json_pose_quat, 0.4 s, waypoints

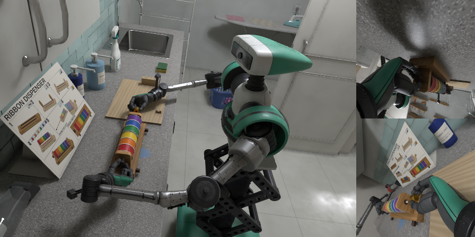R 523 -98 992, -1 100 -4, 99 1 -12, 16, tips 14 31 124, 24 62 125, 6 64 125, -10 43 56, -22 42 50. L 520 258 985, 1 -100 0, 57 0 82, 15, tips 15 -32 124, 24 -62 125, 6 -61 125, -10 -43 56, -22 -42 51. Base. Camera 371 937 1725, -4 -81 -59, -99 -5 13
{"right": {"position": [0.523, -0.098, 0.992], "rotation": [0.520, -0.537, -0.483, -0.456], "gripper": 0.016, "thumb": [0.014, 0.031, 0.124], "index": [0.024, 0.062, 0.125], "middle": [0.006, 0.064, 0.125], "ring": [-0.010, 0.043, 0.056], "little": [-0.022, 0.042, 0.050]}, "left": {"position": [0.520, 0.258, 0.985], "rotation": [0.675, 0.675, 0.213, -0.209], "gripper": 0.015, "thumb": [0.015, -0.032, 0.124], "index": [0.024, -0.062, 0.125], "middle": [0.006, -0.061, 0.125], "ring": [-0.010, -0.043, 0.056], "little": [-0.022, -0.042, 0.051]}, "base": [0.000, 0.000, 0.000]}

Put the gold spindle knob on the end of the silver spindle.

{"right": {"position": [0.521, -0.072, 0.985], "rotation": [0.534, -0.526, -0.471, -0.465], "gripper": 0.001, "thumb": [0.017, 0.056, 0.115], "index": [0.021, 0.050, 0.121], "middle": [0.005, 0.050, 0.119], "little": [-0.021, 0.042, 0.050]}, "left": {"position": [0.520, 0.259, 0.985], "gripper": 0.000, "thumb": [0.018, -0.057, 0.113], "index": [0.021, -0.047, 0.120], "middle": [0.005, -0.050, 0.120], "ring": [-0.010, -0.044, 0.055]}}
